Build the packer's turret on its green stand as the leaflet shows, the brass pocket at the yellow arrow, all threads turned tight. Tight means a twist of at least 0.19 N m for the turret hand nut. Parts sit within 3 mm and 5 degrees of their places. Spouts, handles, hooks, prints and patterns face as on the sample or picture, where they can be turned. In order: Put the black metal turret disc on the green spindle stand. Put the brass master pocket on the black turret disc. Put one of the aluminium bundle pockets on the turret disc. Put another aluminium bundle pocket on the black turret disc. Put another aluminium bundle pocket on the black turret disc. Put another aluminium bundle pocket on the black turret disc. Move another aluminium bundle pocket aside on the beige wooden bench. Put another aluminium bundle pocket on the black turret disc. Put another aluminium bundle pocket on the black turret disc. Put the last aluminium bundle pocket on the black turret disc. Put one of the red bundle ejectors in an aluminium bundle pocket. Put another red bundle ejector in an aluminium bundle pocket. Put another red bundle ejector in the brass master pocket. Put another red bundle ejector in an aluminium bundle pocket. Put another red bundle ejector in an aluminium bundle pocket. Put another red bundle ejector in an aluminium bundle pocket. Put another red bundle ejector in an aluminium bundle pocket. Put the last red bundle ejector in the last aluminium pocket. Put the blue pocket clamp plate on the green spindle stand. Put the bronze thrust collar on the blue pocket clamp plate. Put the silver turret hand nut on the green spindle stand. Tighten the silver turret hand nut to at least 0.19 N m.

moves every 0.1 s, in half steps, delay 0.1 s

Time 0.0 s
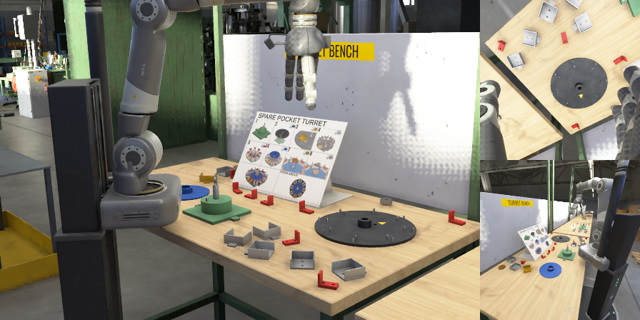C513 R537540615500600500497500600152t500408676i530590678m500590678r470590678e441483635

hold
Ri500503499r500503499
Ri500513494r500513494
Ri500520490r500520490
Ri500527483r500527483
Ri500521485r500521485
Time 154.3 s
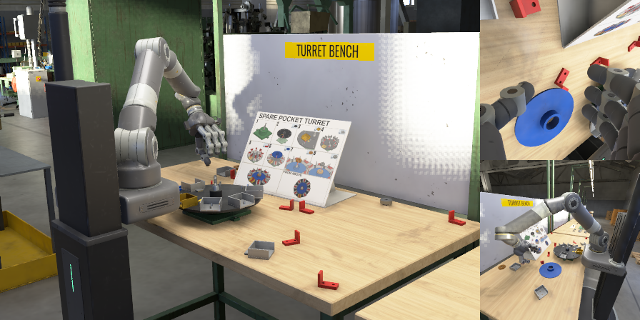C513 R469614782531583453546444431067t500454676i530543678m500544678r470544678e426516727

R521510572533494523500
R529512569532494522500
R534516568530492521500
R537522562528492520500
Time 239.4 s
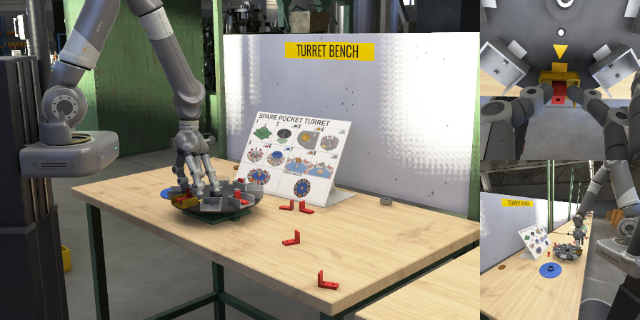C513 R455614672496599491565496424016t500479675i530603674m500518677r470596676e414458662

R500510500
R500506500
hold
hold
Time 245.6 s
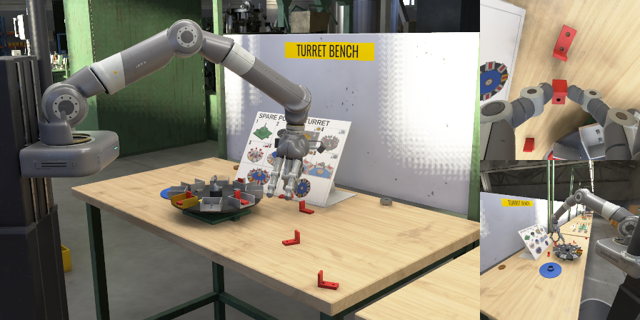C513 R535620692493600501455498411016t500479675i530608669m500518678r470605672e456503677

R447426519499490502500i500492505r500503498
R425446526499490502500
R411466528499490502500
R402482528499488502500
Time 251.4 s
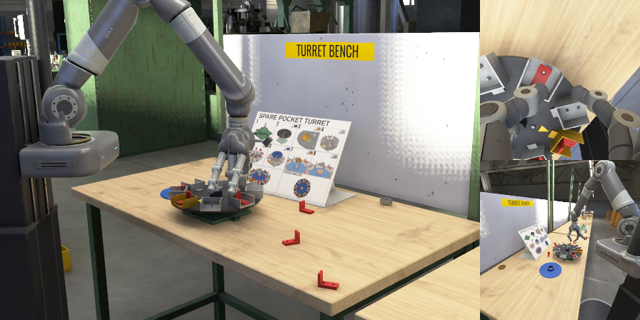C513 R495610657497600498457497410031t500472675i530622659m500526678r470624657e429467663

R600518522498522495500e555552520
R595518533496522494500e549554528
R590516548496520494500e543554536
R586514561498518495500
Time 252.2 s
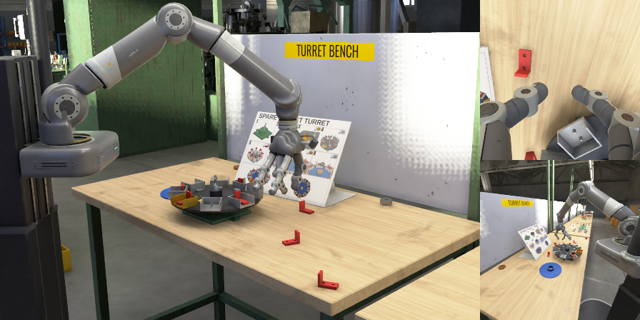C513 R534617677501600494431496428031t500472675i530622659m500526678r470624657e450492677

R545528550499508497500
R534532536499506497500
R519530520499504497500
R507524508
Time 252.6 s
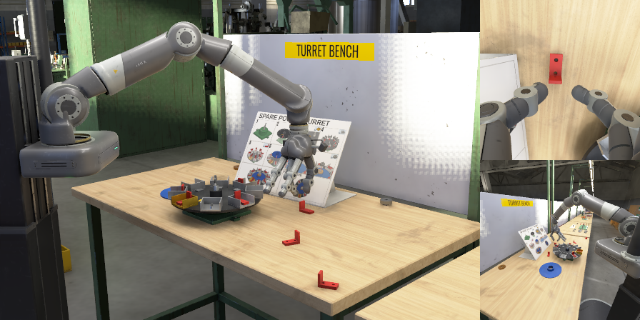C513 R543623688502600493427496432031t500472675i530622659m500526678r470624657e455506683

R504512502
hold
hold
hold
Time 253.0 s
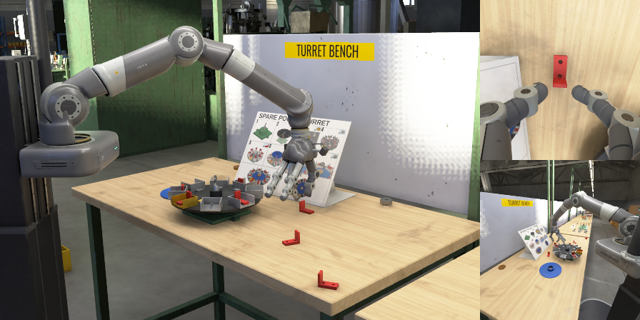C513 R544626688502600493426497432031t500472675i530622659m500526678r470624657e456509684

R499514497
R499528497
R500530500
R500520500
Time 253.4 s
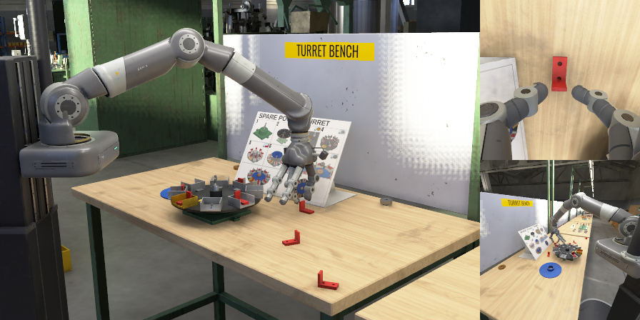C513 R544630688502600493427497432031t500472675i530622659m500526678r470624657e457510684

R498510499
hold
hold
Rt500503500i500502498m500496500
Rt500504500m500495500
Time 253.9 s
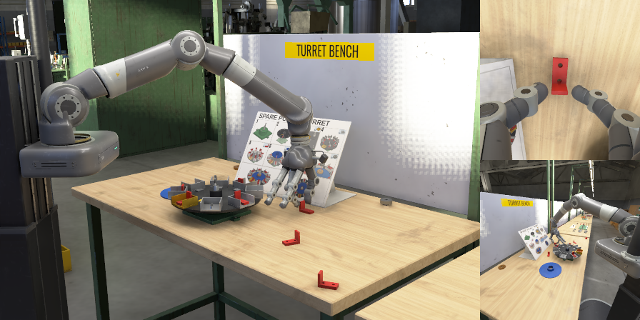C513 R543632688502600493426497432031t500472675i530622659m500526678r470624657e457512684

hold
Rt500504500i500503497m500495500
Rt500504500m500495500
Rt500504500m500495500
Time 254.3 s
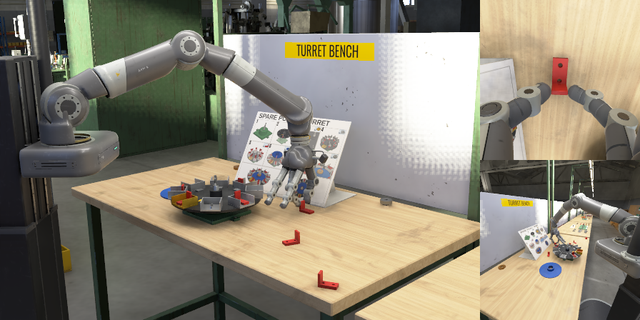C513 R543632688502600493426497432021t500476675i530621660m500520678r470624657e457512684

Rt500502499m500496498
Rt500508497i500501499m500486494r500495504
Rt500514495i500497503m500477490r500493506
Rt500516494i500493505m500476489r500492506
R500498500t500516494i500492506m500476490r500492506
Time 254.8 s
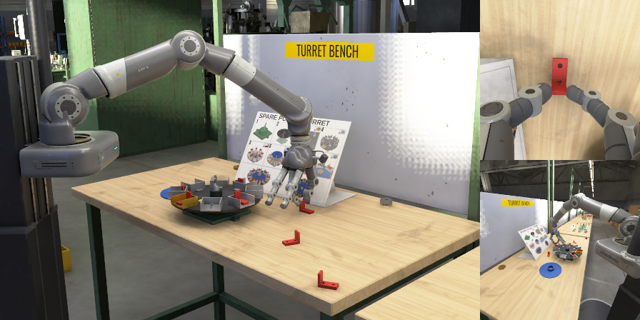C513 R543632688502600493426497432016t500478675i530619662m500518677r470621660e457512684

R500488500t500516494i500492506r500492506
R501474498i500492505r500492505
R496456494i500494504r500492505
R488444483500496500500m500476489r500492505
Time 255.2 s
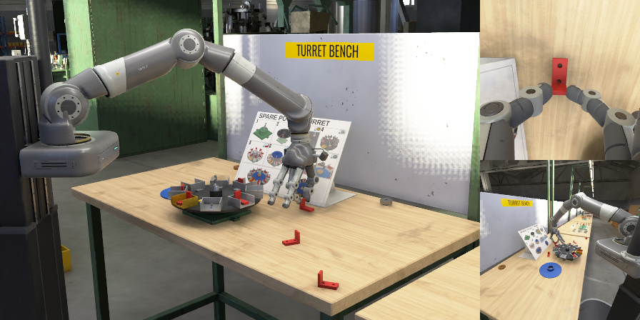C513 R544629688503600493426497432016t500478675i530609669m500517677r470611668e457510684

R474442461500486500500i500496502r500492505
R459450438500478500500i500497502r500492505
R446460427499472502500i500497502r500493503
R441468429499466502500i500497501
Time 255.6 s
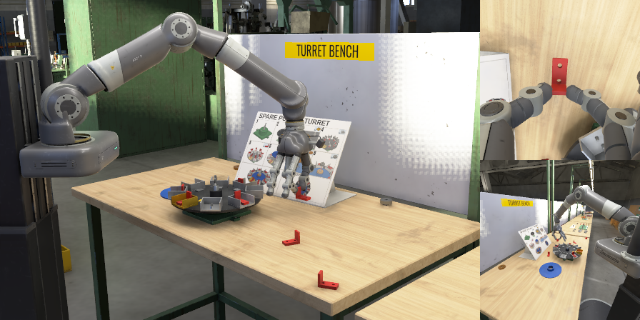C513 R538617680504600493433497426016t500478675i530604672m500517677r470601674e451497680

R432470447497464501500i500499500r500497501
R426466469497464501500i500499500r500498501
R421464497497466501500i500496502e444434477
R423466525499466502500
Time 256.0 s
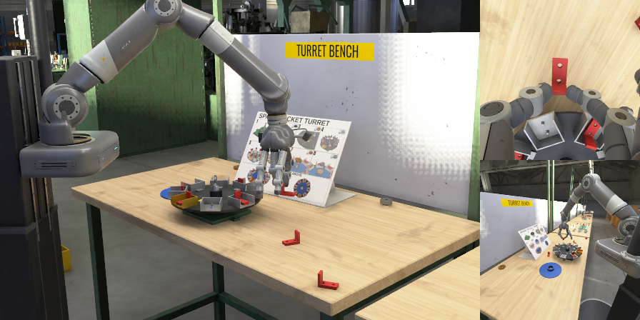C513 R524610668506600493455497411016t500478675i530602673m500517677r470596676e442480672

R427470549499466502500
R433476565497466501500
R443492568497472501500
R453510561499478502500
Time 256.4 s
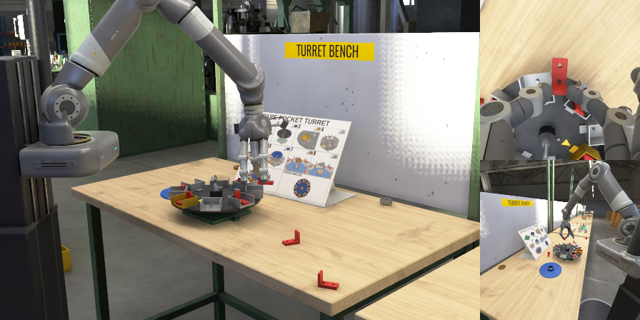C513 R508604677508599494480496402016t500478675i530598675m500517677r470595676e429469671

R473532538502486501500
R488546516
R496542503
R500528500500500500500
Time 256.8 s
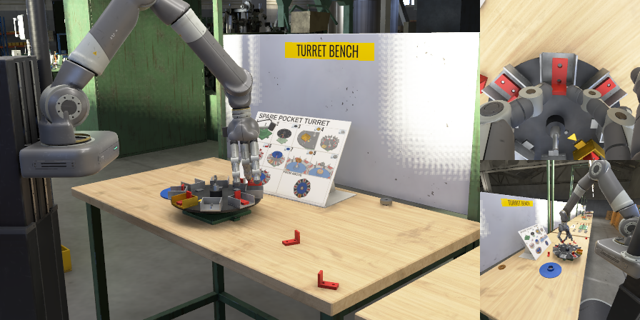C513 R501609686509600495491496400016t500478675i530598675m500517677r470595676e428469675

R500514500
hold
hold
hold
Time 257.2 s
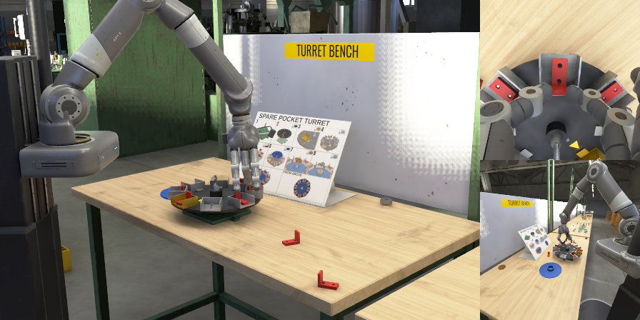C513 R501613686509600495492496400016t500478675i530598675m500517677r470595676e430471676

R500500500499500497500
R497502501498500495500
R496504503498500495500
R497506501
R501510498
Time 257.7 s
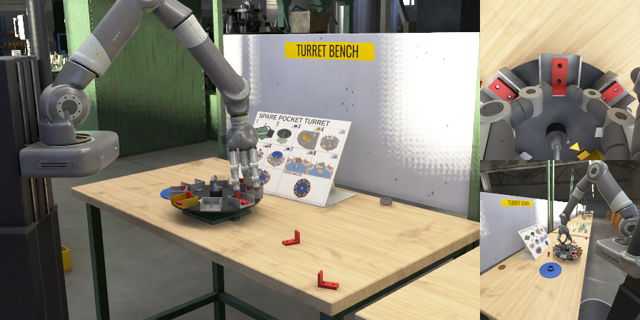C513 R500614687511599494491495400016t500478675i530598675m500517677r470595676e429471677

R501512498
R500510500
R500504500
hold
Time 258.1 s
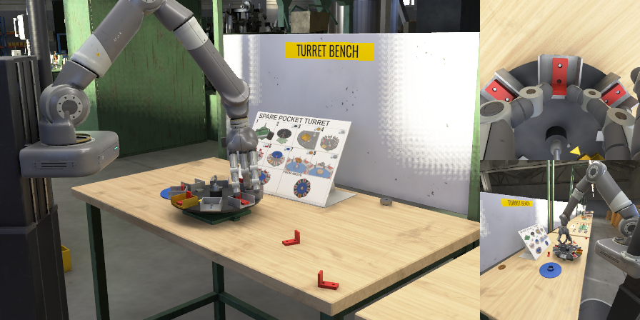C513 R501616686512599494491495401016t500479675i530598675m500518677r470595676e430472677

R499502502
R499502502
hold
R500502500500502500500
R500502500500504500500
hold
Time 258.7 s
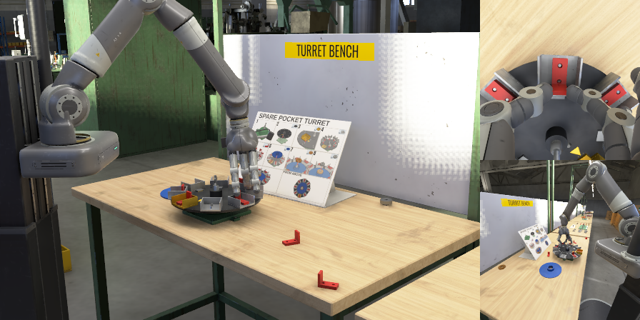C513 R501616686512599494491495401016t500479675i530598675m500518677r470595676e430472677

R501502498
hold
hold
R501500498t500514495i500499500m500478491
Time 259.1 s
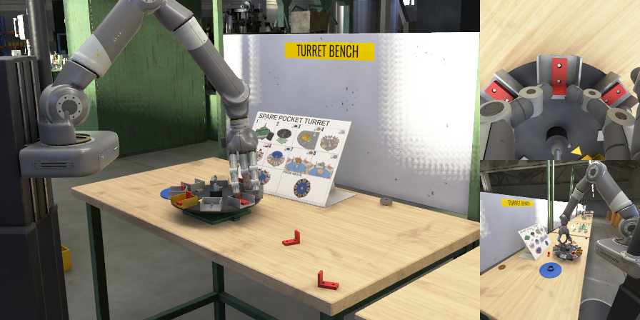C513 R501616686512599494490495401016t500479675i530598675m500518677r470595676e430472677

Rt500506498m500490497
R500498500t500499500i500501500m500501500
R500496500t500498500i500501500m500501500
Rt500497500m500502499
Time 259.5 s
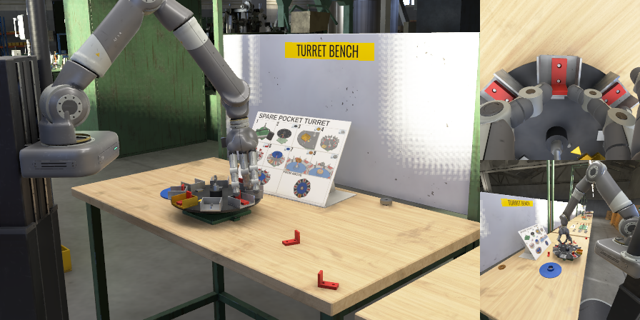C513 R501616686512599494490495401019t500478675i530598675m500520678r470595676e430472677

R500496500t500496500m500503499
R500484500t500494500i500510494m500505499r500511494
R499472497t500494500i500515491m500505500r500519489
R502456492t500497501i500516490r500520488
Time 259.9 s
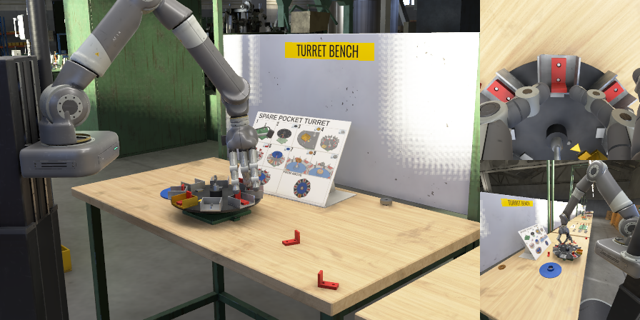C513 R501613686512599494490495401027t500473675i530603673m500524677r470600673e429471677

R509446482t500500501i500515489r500518488
R524462451500494504500i500512490r500511492
R537488423501488507500i500509493r500507494
R547510407501484507500i500505496r500504497
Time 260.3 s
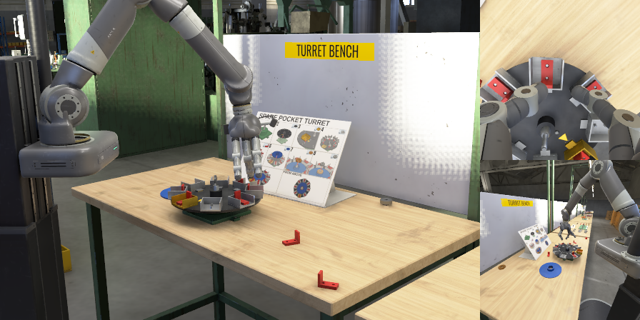C513 R504604679510599494493495400031t500472676i530621660m500526677r470621660e426467673

R546520405501482507500i500502498
R544524408501482507500
R545524406500480509500i500503497
R546524405500480509500i500503497
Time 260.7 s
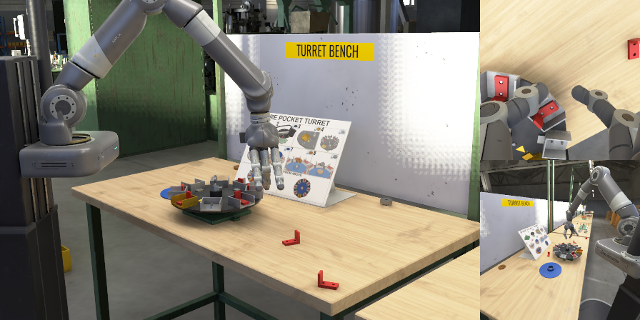C513 R514609658505600496507496400030t500472676i530620661m500526677r470624657e436472662

R545524402500480509500i500503497
R543522405500480509500i500503497e544546441
R544524408499482506500i500503497r500500499e541550442
R542526414499484506500i500503497
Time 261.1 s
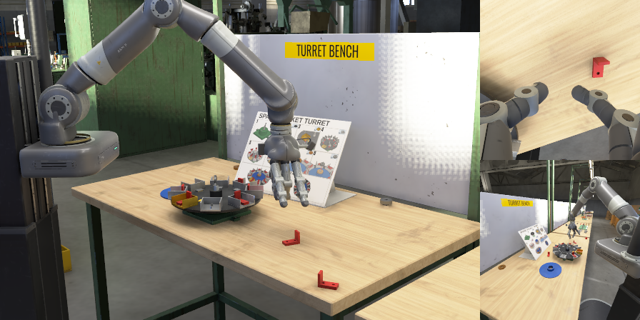C513 R524614637498600496522497403030t500472676i530620661m500526677r470624657e447482649

R537528424498486504500r500501499
R527534444498490504500i500503497
R518538462499494502500i500503497
R512536479i500503497
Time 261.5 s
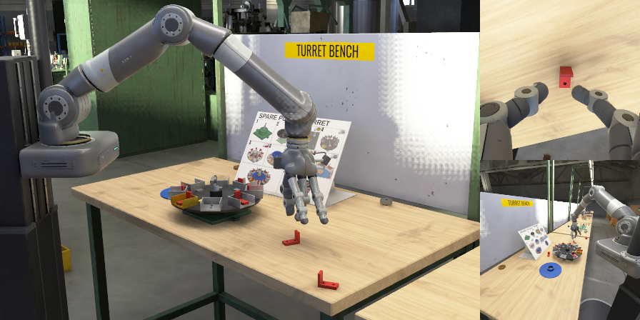C513 R531621622494600496532498405030t500472676i530617663m500526677r470625656e455494640

R504526491498498499500
R501512498i500505496
Ri500506495
Ri500506495
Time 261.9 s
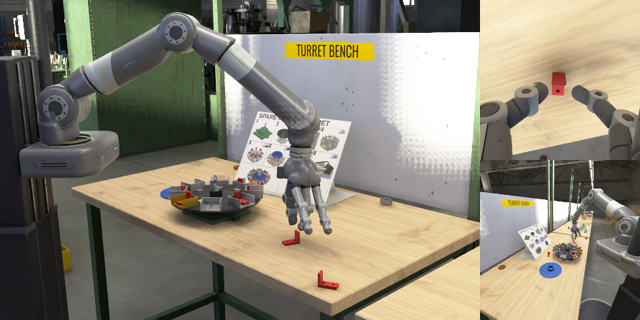C513 R532626620494600495533497406030t500472676i530617664m500526677r470625657e457499639

R499500502i500505496
Ri500505496
Ri500504496
R500508500
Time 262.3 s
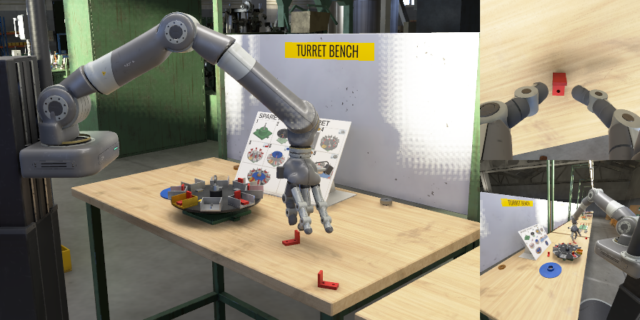C513 R532626621495600495533497406030t500472676i530623659m500526677r470625657e457499639

R500522500i500503497
R499528502i500503497
R500524500
R500516500
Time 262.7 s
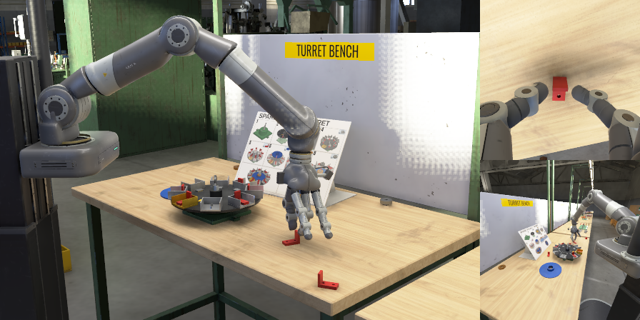C513 R532630621494600495533497406030t500472676i530621661m500526677r470625657e458501639

Ri500503497
hold
R498500499i500503497
Ri500503497
Rt500506500i500506495m500496501
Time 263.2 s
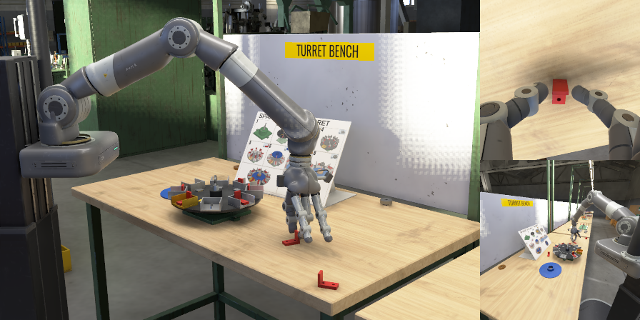C513 R532632621495600495533497406030t500472676i530619662m500526677r470625657e459502639

hold
Rt500506499m500496500
Rt500506500m500494500
Rt500505500
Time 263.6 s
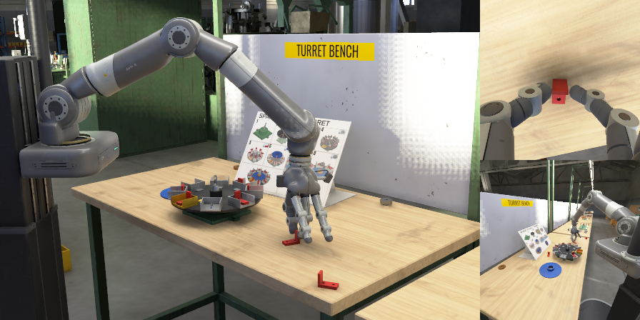C513 R532632620495600495533497406022t500477676i530623658m500522678r470625657e459502639

Rt500501500m500498500
Rt500506497i500499501m500489495r500496503
Rt500512494i500495504m500479491r500493506
Rt500517492i500491507m500474488r500493506
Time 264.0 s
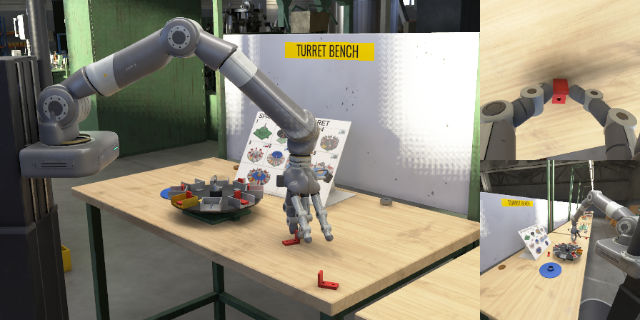C513 R532632621495600495533497406018t500479676i530624658m500520678r470624657e459502639

Rt500516493i500492506m500476489r500492506
R500492500t500516494i500492506m500475489r500492506
R500480500i500492505r500492505
R496462503500498500500i500492505r500492505
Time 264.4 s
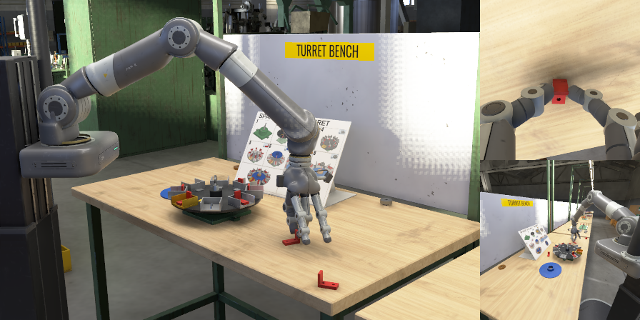C513 R532631620495600495533497406016t500480675i530614665m500520678r470614665e459502639

R489444508500496500500i500492505r500492505
R473438520500488500500i500492505r500492505
R447448536499476502500i500492505r500492505
R433460547499466502500i500493504r500491504
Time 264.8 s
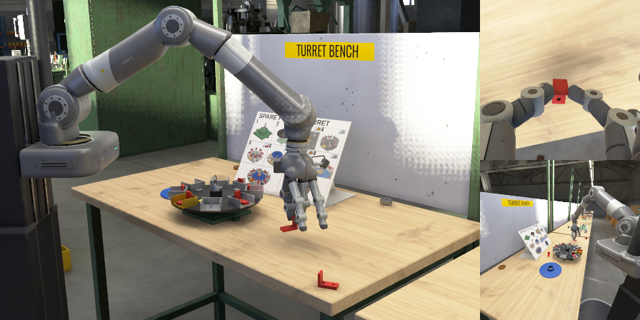C513 R529621623495600495537497407016t500480675i530604672m500520678r470605671e454493640

R429470550499462502500
R433476547499462502500r500495502
R437480543499464502500
R442482543499464502500
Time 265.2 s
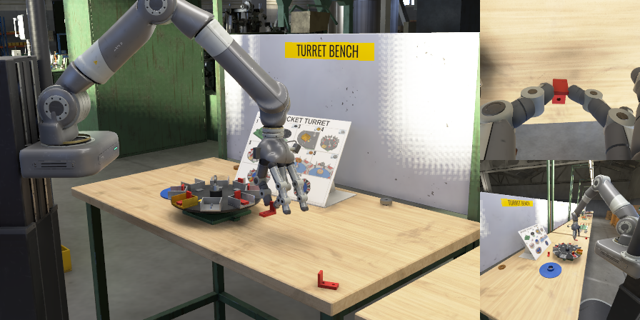C513 R514613633497600492561496421016t500480675i530598675m500520678r470596675e443478644

R442482541501464503500
R442482541501462503500
R443482539500464500500
R442482541500464500500
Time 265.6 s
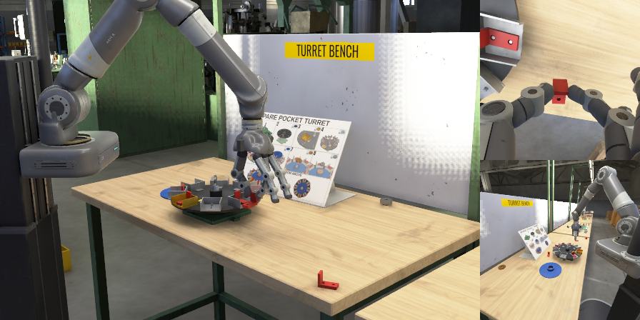C513 R501609642499600492581496441016t500480675i530598676m500520678r470594676e433469647

R440480542499464502500
R437480543499464502500
R435480546499464502500
R430486548499464502500
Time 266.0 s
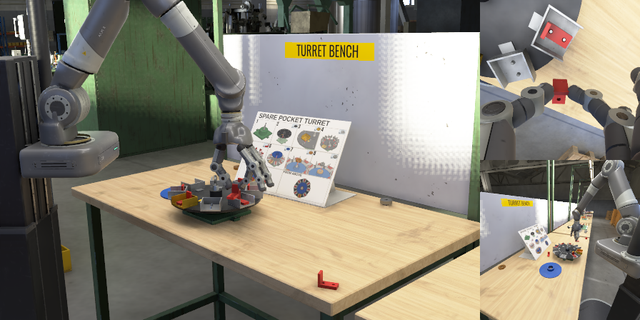C513 R488605651502600491594495466016t500480675i530598676m500520678r470594676e422462649

R430496548500468500500
R443516539500476500500
R470540521499486502500
R489550508501494503500
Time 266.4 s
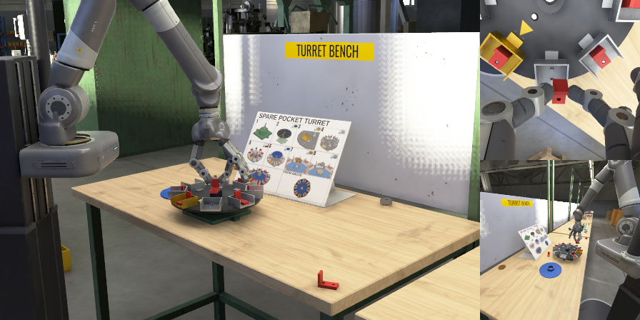C513 R474604661505599491599494489016t500480675i530598676m500520678r470594676e413457652

R499540502
R498522499
hold
hold
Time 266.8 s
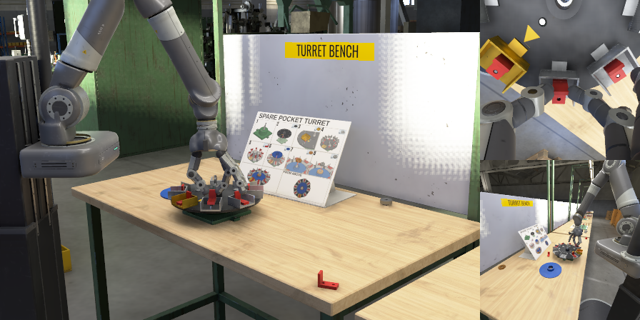C513 R472613662504600491600496492016t500480675i530598676m500520678r470594676e419460654

R502500501
hold
R500500500
R498500499498500499500
R496502498
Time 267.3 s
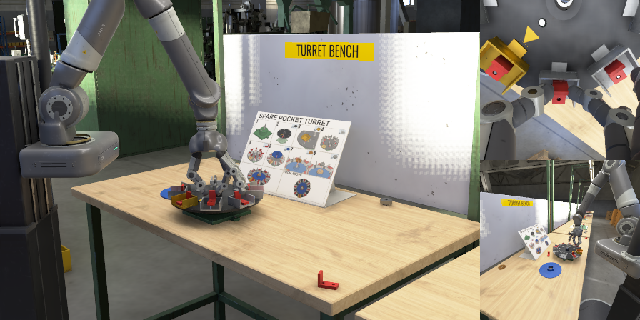C513 R472613662504600491600495492016t500480675i530598676m500520678r470594676e420460654

R497506501
R500510500
R500512500
R500510500
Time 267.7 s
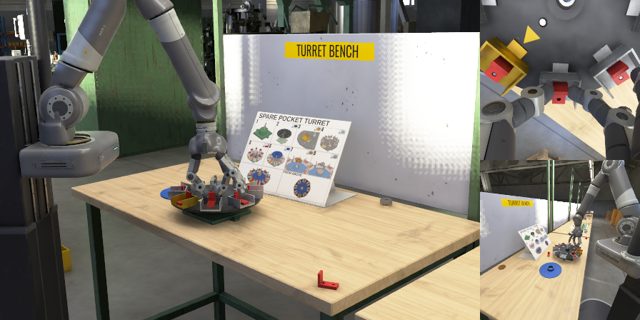C513 R472615662504599491600495492016t500480675i530598676m500520678r470594676e420461655

hold
R500502500
R500502500501500498500
hold
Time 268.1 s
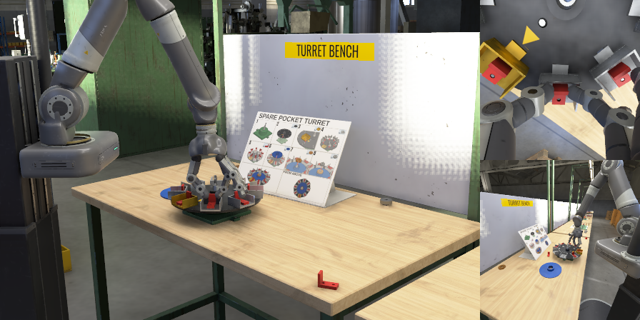C513 R472616662504599491600495492016t500481675i530598676m500520678r470594676e422462655

hold
R500498500t500512495m500480492
Rt500504499m500493498
R500498500t500499500m500501500
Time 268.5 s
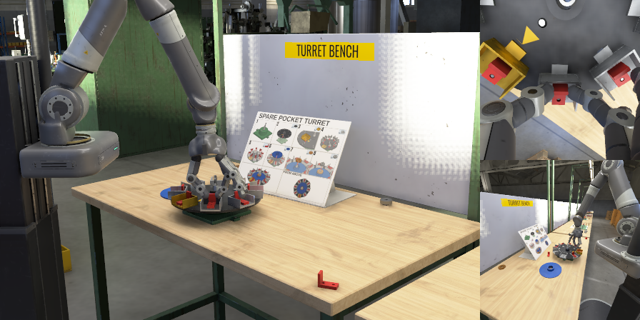C513 R472616662505599491600495492016t500480675i530598676m500520678r470594676e421461655

R500496500t500498500m500502500
Rt500497500m500503500
R500494500t500496500m500503500
R500484500t500494500i500513492m500504500r500514493
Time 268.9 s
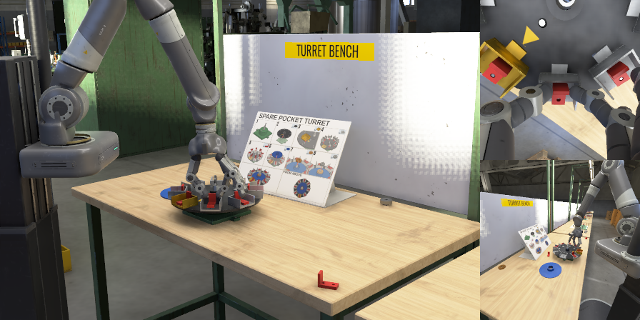C513 R472615662505599491600494492022t500478675i530598676m500523678r470594676e421461655

R501470498i500520487m500502500r500517491
R505454489500498500500i500520487r500517490
R511444477499496502500i500514490r500516489
R530460448499490502500i500508493r500513490
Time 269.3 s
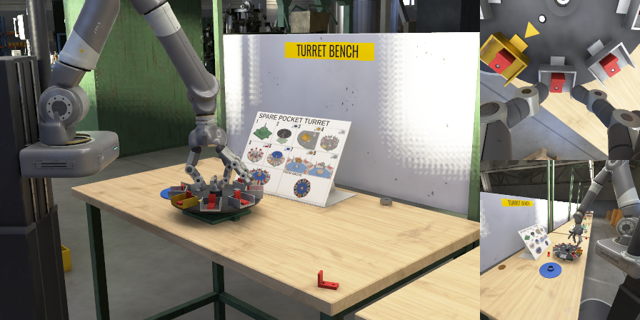C513 R473607661505599491600494493030t500473676i530618663m500526678r470612667e416458653

R547484421500482500500i500505496r500509493e511504454
R556504407502476501500r500505496e530514448
R558512404502474501500e536520449
R557514405500472500500r500501499e537526447
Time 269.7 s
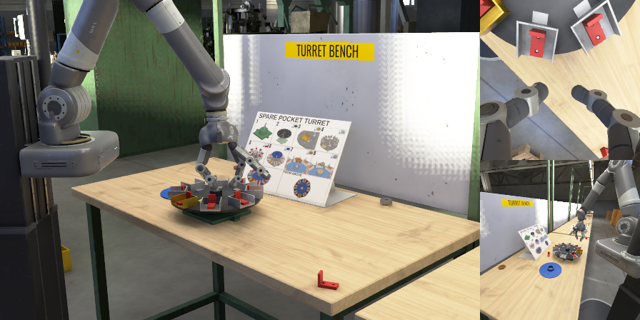C513 R483604644505600492600495508030t500472676i530624657m500526678r470624657e416458644

R557514405498470499500
R555514404500468500500
R555514404500468500500
R555514404498466499500
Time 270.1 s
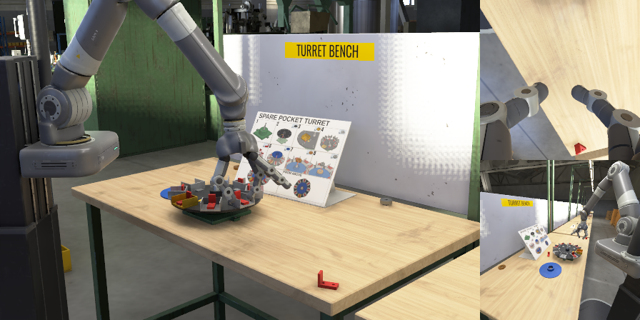C513 R495608623506600494595496531030t500472676i530624657m500526678r470625657e424465632

R557514405498466499500
R555514404500466500500
R554514406500466500500
R554514406500466500500
